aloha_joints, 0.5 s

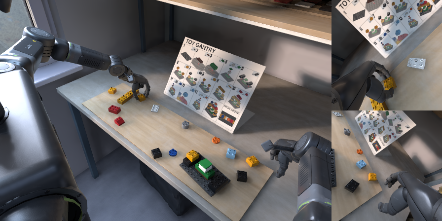R joints 75 29 -84 57 93 -46 -23, 636 -149 90, 0 0 -100, 70 71 1, 53, tips 15 13 125, 24 81 126, 6 81 125, -10 40 67, -21 39 60. L joints 77 72 -107 78 79 -23 20, 498 510 30, 0 0 -100, -100 -4 0, 30, tips 15 -23 124, 24 -67 126, 6 -69 125, -10 -40 66, -21 -39 60. Torso joints 351. Base. Camera 73 -343 705, 43 64 -63, 83 -56 0
[1.343, 1.251, -1.873, 1.360, 1.371, -0.406, 0.344, 0.32, 0.015, -0.023, 0.124, 0.024, -0.067, 0.126, 0.006, -0.069, 0.125, -0.010, -0.040, 0.066, -0.021, -0.039, 0.060, 1.310, 0.498, -1.470, 0.997, 1.629, -0.801, -0.402, 0.55, 0.015, 0.013, 0.125, 0.024, 0.081, 0.126, 0.006, 0.081, 0.125, -0.010, 0.040, 0.067, -0.021, 0.039, 0.060, 0.351, 0.000, 0.000, 0.000]

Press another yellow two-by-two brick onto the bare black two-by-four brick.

[1.342, 1.251, -1.873, 1.362, 1.367, -0.404, 0.348, 0.12, 0.017, -0.048, 0.117, 0.022, -0.053, 0.121, 0.006, -0.057, 0.121, -0.010, -0.040, 0.063, -0.020, -0.039, 0.056, 1.310, 0.498, -1.470, 0.997, 1.629, -0.801, -0.402, 0.55, 0.015, 0.013, 0.125, 0.023, 0.081, 0.125, 0.006, 0.081, 0.125, -0.010, 0.040, 0.067, -0.021, 0.039, 0.060, 0.351, 0.000, 0.000, 0.000]
